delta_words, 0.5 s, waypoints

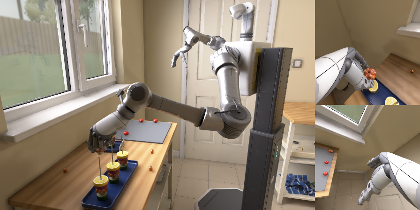R 164 107 1565, 0 100 0, -73 0 69, 104, tips 9 -10 133, 25 112 135, 7 113 135, -11 113 131. L -206 320 643, -31 91 28, 65 -1 76, 25, tips 13 -19 134, 16 -73 135, 7 -48 68, -11 -46 60. Base. Camera 536, 0 26 97, 100 1 0

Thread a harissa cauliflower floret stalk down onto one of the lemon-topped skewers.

R right 1 L left 4 down 26 tipaway 0 close 15t497488498i501512497m500500500r500500500 B500500500
